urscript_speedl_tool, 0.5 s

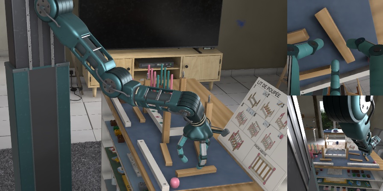R 209 739 1295, 0 100 0, -68 0 -73, 51, tips 0 -34 152, 29 17 153, -29 17 153. Base. Camera 795, 1 36 93, 100 -4 0

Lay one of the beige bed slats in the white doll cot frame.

speedl(in_tool([0.005, 0.000, 0.027, 0.00, 0.00, 0.00]), a=5)
rq_move(166)
set_thumb([0.000, 0.000, 0.000])
set_index([0.000, 0.000, 0.000])
set_middle([0.000, 0.000, 0.000])
set_base([0.000, 0.000, 0.000])
